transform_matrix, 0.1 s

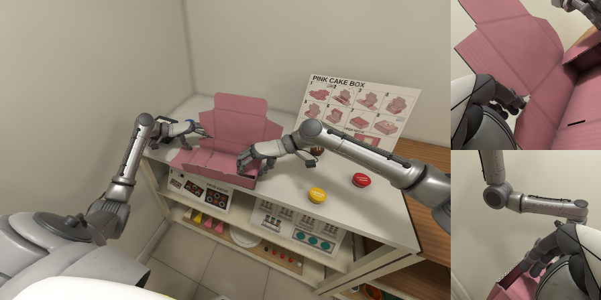R 537 120 944, -14 30 -94, -37 87 33, 58, tips 12 13 134, 25 86 135, 6 89 135, -11 86 131. L 633 395 909, 37 -41 -83, -52 65 -55, 101, tips 10 5 134, 25 -112 135, 7 -113 136, -11 -113 131. Base. Head 25 43. Camera 127 35 1434, 66 30 -69, 42 -91 0
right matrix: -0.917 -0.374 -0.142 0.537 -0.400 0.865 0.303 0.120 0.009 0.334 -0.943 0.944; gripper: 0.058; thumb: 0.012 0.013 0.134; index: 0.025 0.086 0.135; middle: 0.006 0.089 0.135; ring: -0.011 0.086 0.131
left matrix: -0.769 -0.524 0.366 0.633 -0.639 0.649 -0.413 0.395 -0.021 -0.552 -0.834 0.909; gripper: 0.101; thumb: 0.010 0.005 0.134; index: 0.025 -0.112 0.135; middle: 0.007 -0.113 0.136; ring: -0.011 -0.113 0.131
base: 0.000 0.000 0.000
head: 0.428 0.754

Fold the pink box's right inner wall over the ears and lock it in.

right matrix: -0.961 -0.261 -0.091 0.550 -0.277 0.908 0.313 0.121 0.001 0.326 -0.945 0.942; gripper: 0.042; thumb: 0.012 0.024 0.133; index: 0.025 0.083 0.135; middle: 0.006 0.087 0.135; ring: -0.011 0.085 0.131
left matrix: -0.772 -0.510 0.378 0.634 -0.635 0.634 -0.440 0.392 -0.015 -0.580 -0.814 0.900; gripper: 0.103; index: 0.026 -0.114 0.134; middle: 0.007 -0.113 0.135
head: 0.426 0.755
